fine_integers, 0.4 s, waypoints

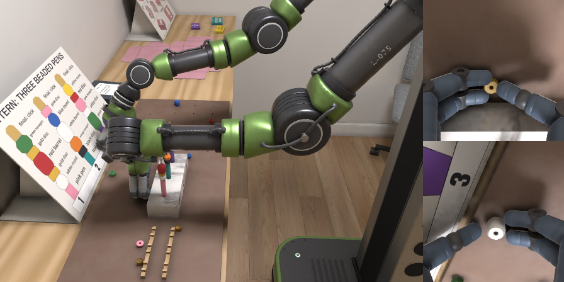R 728 -25 15, 2 1 -100, -85 -53 -2, 24, tips 0 -21 130, 12 20 131, -12 20 130. L 635 141 13, 1 -7 -100, 0 -100 7, 6, tips 0 12 130, 12 -10 131, -12 -12 131. Base. Camera 423 858 666, 5 -82 -57, -100 -6 0
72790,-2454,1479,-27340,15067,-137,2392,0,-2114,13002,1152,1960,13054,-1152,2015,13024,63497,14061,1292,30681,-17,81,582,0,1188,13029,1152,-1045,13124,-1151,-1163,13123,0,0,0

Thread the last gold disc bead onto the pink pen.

72818,-2483,1503,-27373,15089,-26,2441,0,-2204,12991,1152,1949,13059,-1152,2066,13109,63490,14044,1096,30692,63,3,298,0,988,12829,1152,-945,13024,-1152,-1084,12972,-6,29,2
